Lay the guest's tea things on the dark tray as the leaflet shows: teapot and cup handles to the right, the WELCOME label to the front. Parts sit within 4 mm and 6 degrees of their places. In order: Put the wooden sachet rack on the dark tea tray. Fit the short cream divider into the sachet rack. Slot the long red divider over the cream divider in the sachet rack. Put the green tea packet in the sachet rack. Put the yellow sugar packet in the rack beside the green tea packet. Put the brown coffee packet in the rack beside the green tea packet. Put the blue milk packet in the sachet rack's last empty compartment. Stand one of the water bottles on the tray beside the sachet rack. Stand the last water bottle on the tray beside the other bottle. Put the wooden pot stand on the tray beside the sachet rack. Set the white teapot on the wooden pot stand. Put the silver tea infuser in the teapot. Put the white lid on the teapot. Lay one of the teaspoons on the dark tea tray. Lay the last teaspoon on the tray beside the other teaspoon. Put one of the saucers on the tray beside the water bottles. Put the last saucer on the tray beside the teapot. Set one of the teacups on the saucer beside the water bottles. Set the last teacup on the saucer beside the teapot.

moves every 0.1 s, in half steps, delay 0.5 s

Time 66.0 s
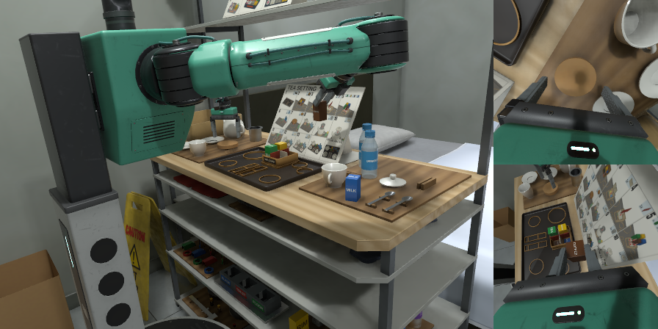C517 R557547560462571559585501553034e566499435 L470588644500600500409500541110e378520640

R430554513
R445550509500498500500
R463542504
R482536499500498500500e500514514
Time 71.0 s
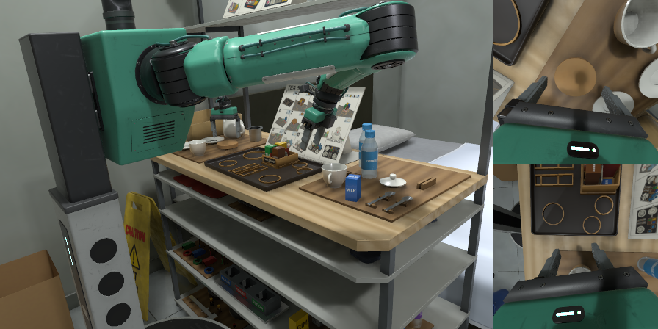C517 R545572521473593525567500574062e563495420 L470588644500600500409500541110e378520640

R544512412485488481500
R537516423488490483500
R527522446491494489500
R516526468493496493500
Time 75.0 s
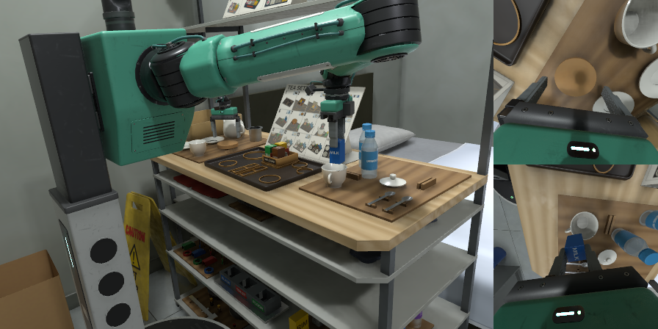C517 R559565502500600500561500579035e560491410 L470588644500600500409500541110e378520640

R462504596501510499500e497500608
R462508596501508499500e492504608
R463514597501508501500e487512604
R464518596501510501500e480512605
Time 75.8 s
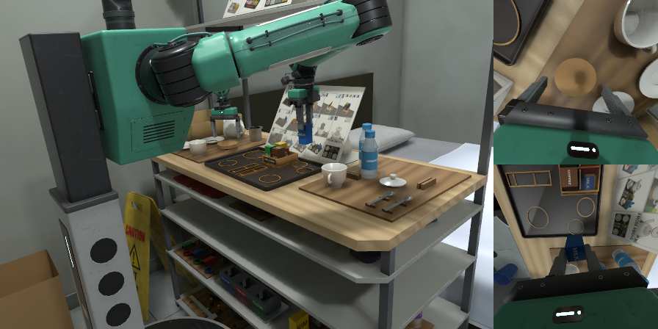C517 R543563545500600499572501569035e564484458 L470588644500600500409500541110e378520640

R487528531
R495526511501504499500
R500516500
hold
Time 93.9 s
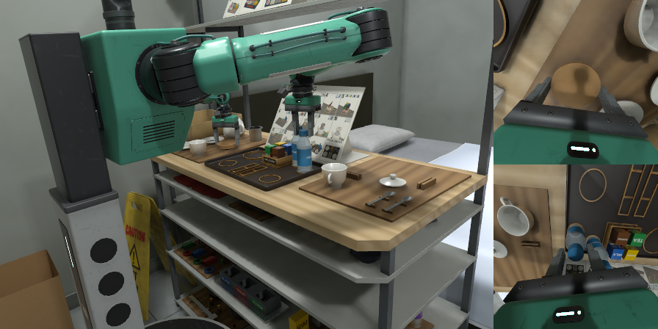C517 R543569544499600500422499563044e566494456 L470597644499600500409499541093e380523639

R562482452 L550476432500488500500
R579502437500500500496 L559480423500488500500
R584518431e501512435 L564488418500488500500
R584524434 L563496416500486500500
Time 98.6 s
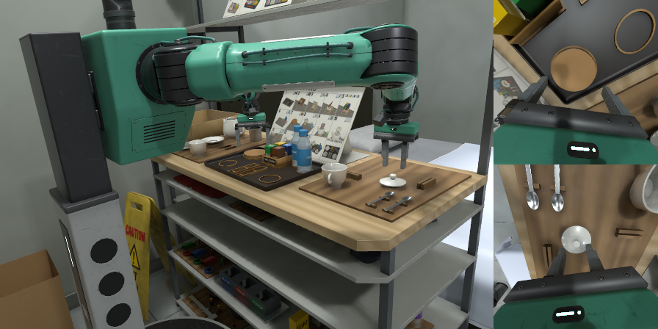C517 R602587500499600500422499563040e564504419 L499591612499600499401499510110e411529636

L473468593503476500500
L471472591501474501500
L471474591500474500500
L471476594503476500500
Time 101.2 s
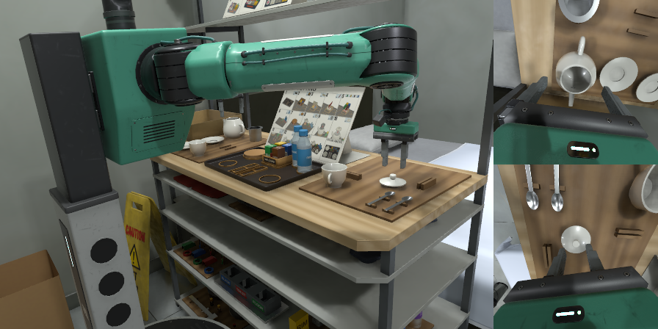C517 R602587500499600500422499563040e564504419 L476572695499600500422499438110e401516640

L500542497
L497530497
L497512497
L497502500
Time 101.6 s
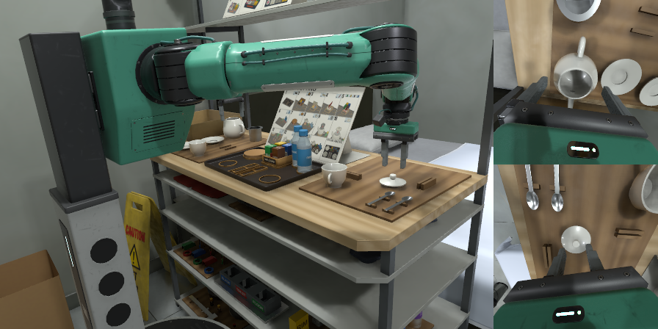C517 R602587500499600500422499563040e564504419 L476579695499600500422499438110e401518639

hold
L499498499499500499460
L497498497499500499460
L497498497500500500460
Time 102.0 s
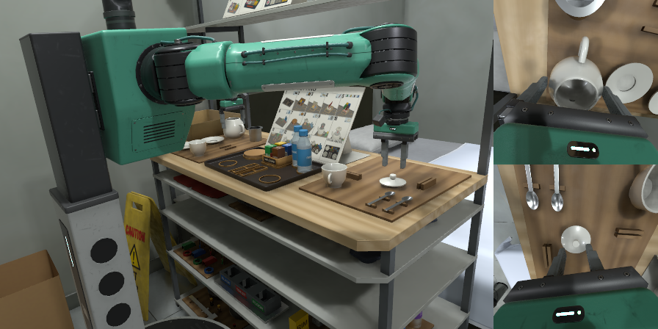C517 R602587500499600500422499563040e564504419 L476587695499600500422499438110e403522639

L497498497500500500490
L498488496500500500490
L498474496500500500490
L495460482
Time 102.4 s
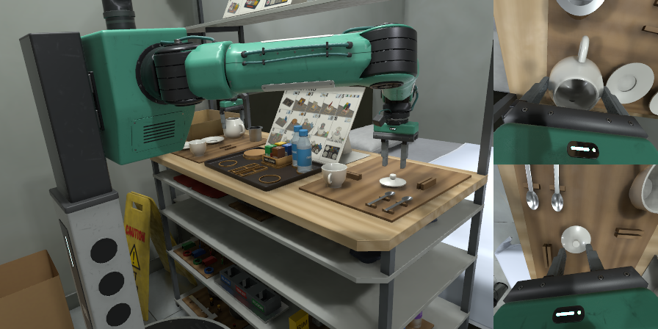C517 R602587500499600500422499563040e564504419 L476587695499600499422499438103e403522639

L492454456
L488458437
L485466425
L485476417e453490503
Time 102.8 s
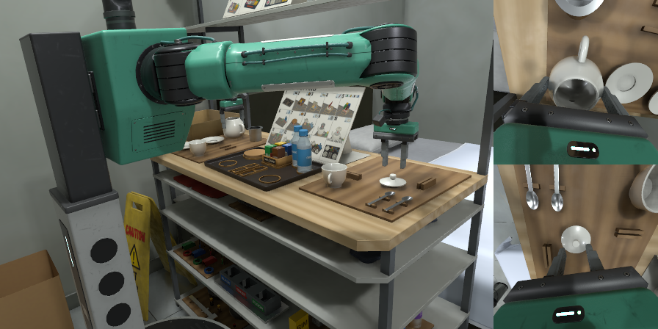C517 R602587501499600500422499563040e564504419 L476586695499600499422499438103e402522639

L488482414500502500500e462488502
L491484414e472496501
L495486412e479502499
L499488414e487502499
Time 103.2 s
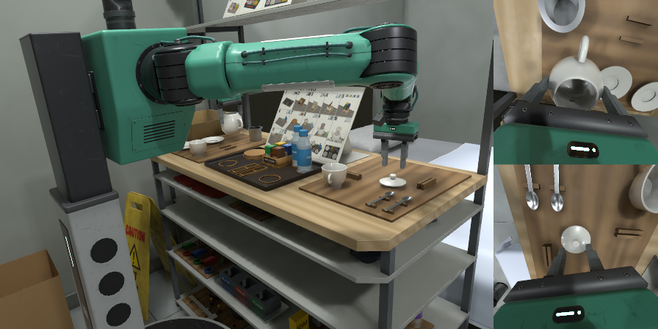C517 R601587500499600500422499563040e564504419 L475578685499600500422500438103e394519640

L505490414497502500500e500502500
L512492415e506504500
L519492413500502500500e518502501
L525494416
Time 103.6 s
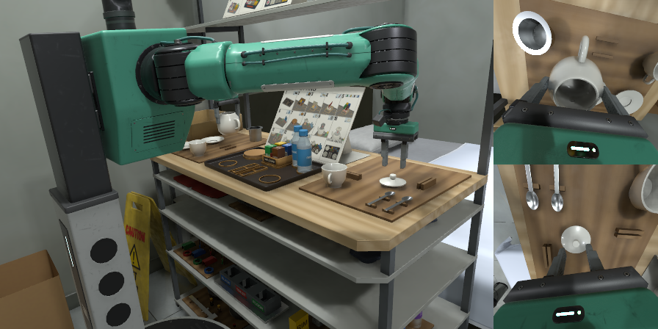C517 R602587500499600500422499563040e564504419 L472575667499600500421500438103e383518640

L530496419500502500500
L536498421
L539498424
L545500427499502499500
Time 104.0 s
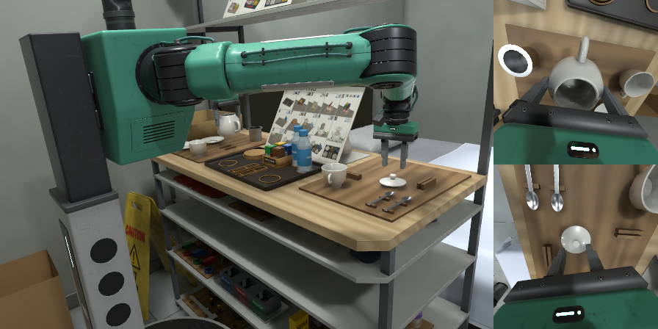C517 R602587500499600500422499563040e564504419 L474574648499600500421499439103e381518640

L548500429
L550502432
L553504432500502500500
L551506438
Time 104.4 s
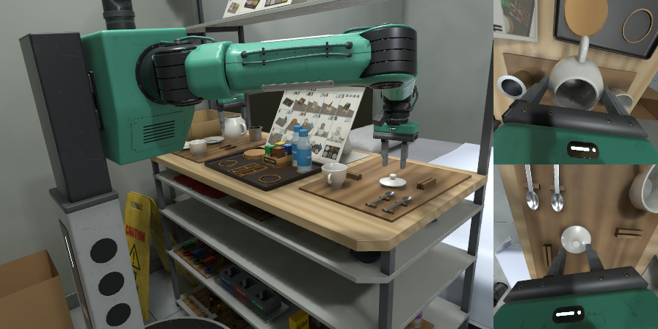C517 R602587500499600500422499563040e564504419 L481574631499600500420499440103e387519640

L545508446
L531514461
L512522478
L500520494
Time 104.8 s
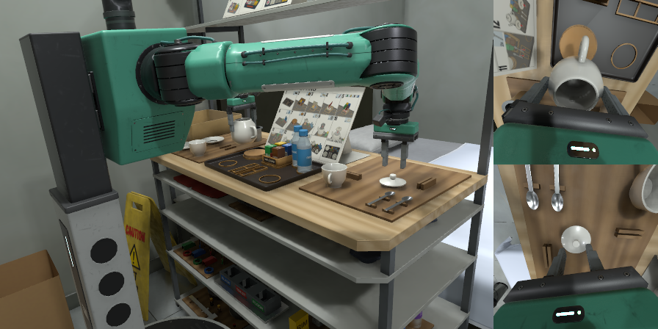C517 R602587500499600500422499563040e564504419 L492575616499600500419499441103e400522639

hold
hold
hold
L499496499
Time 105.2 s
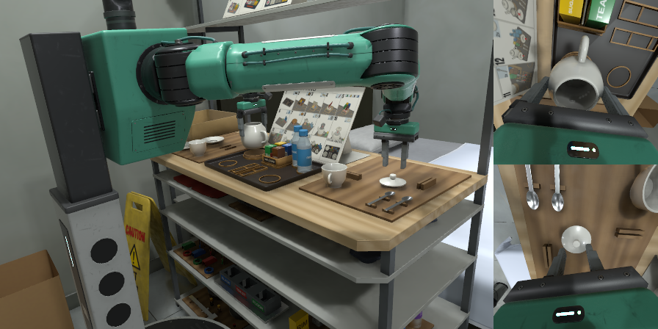C517 R602587500499600500422499563040e564504419 L501579605499600500419499441103e413525636

L499500499500502500500
L497504500
L497508500
L497510500
L497506500
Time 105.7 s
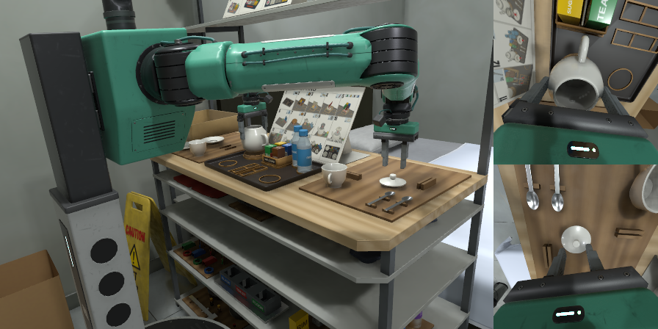C517 R602587500499600500422499563040e564504419 L501581605499600500419499441103e413526636

L497500500
L497500500500500500510
hold
hold
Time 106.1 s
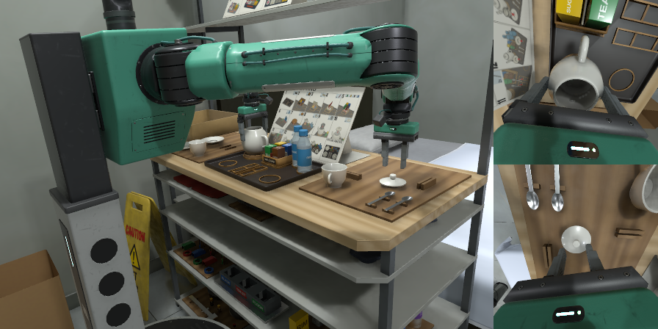C517 R602587500499600500422499563040e564504419 L501583605499600500419499442103e413527636

hold
L496484499
L496460499
L499442501
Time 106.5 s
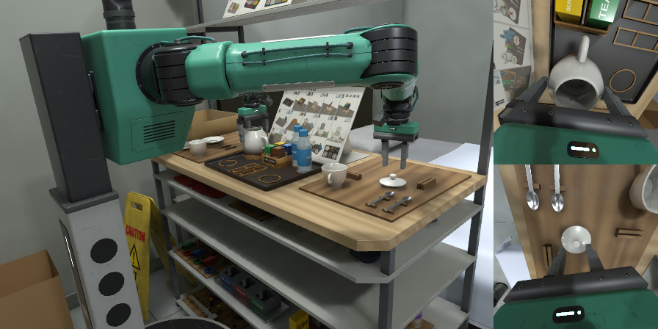C517 R602587500499600500422499563040e564504419 L501584605499600500419499442110e413527635

L499436507500502500500
L499446527500510500500
L499464559500522500500
L498480584500530500484
L498486595500532500500
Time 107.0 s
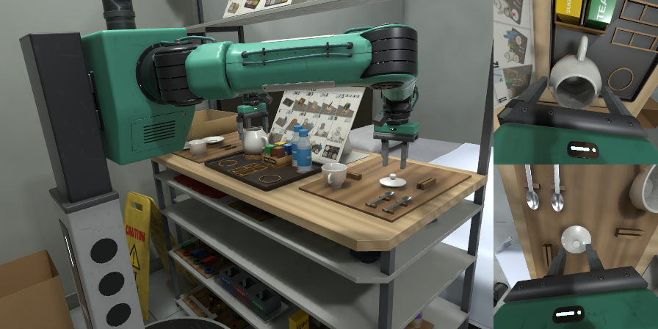C517 R602587500499600500422499563040e564504419 L501580605499600499419499442110e413526636

L500492596501532499500
L500498593501532499500
L500502593500534500500
L501506595500534500500
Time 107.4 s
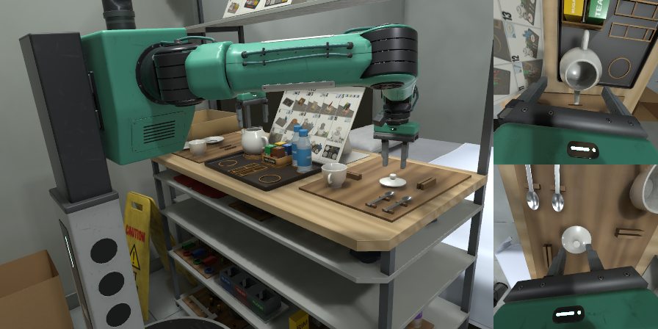C517 R602587500499600500422499563040e564504419 L502569612499600500414499449110e412520637

L501512595501534499500
L500518593501532499500
L498520589501530499500
L501522581503528500500
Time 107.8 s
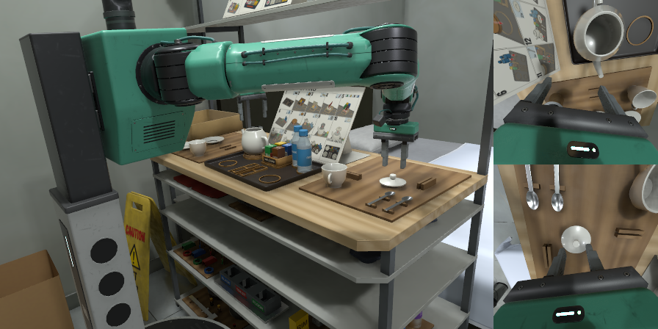C517 R602587500499600500422499563040e564504419 L502567633499600500404499472094e409518638

L500526564503524500500
L500528541501516499500
L499522521501508499500
hold
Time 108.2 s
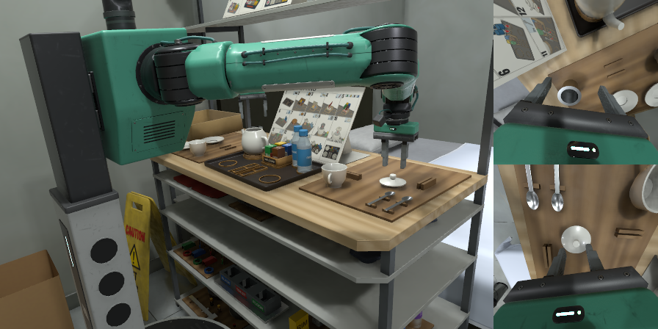C517 R602587500499600500422499563040e564504419 L503570654499600499400499497094e411517638

hold
hold
hold
L497522503
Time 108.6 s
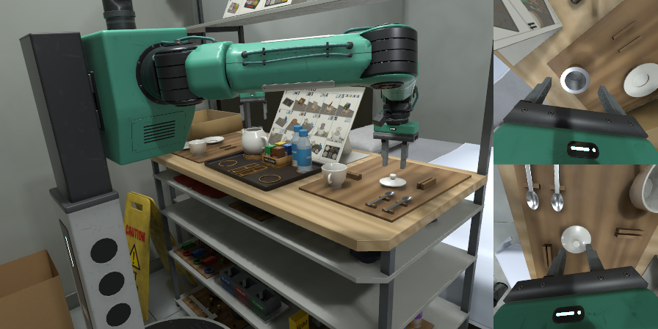C517 R602587500499600500422499563040e564504419 L503576668499600499401499515094e415518637

L497542506
R497498500 L497544503
L500530500
L497516497
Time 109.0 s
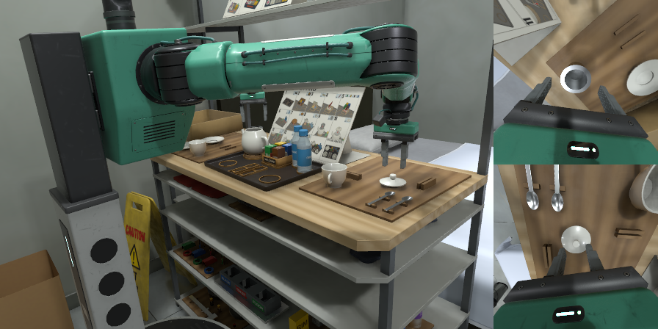C517 R602587500499600500422499563040e564504419 L503577669500600500401500516094e416519636

hold
hold
hold
L500498500500500500460
